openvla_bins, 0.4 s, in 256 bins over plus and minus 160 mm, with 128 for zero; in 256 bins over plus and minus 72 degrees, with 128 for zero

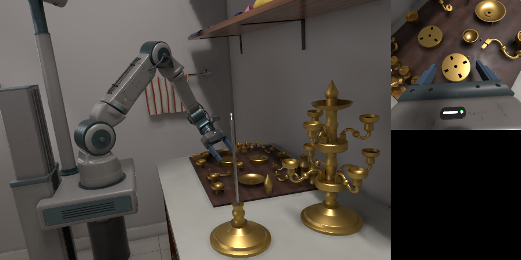R 135 108 1343, 59 77 -26, -64 25 -72, 98. Base. Camera 479, -10 -97 -23

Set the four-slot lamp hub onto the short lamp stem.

133 141 127 128 128 128 226 128 128 128
